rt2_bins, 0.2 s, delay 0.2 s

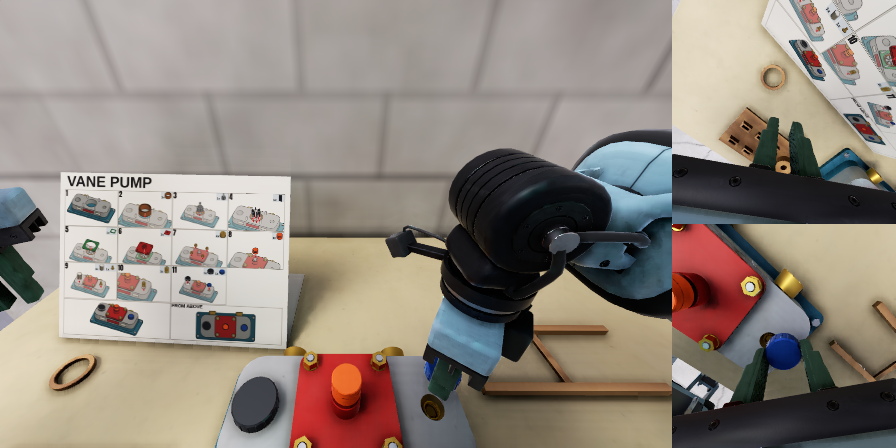R 389 -127 122, 0 0 -100, 82 -58 0, 37. L 441 386 186, 1 0 -100, 50 -87 0, 14. Base. Camera 236 0 407, 86 0 -51, 0 -100 0

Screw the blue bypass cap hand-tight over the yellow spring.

0 127 128 128 128 128 130 255 128 128 128 128 128 128 223 128 128 128
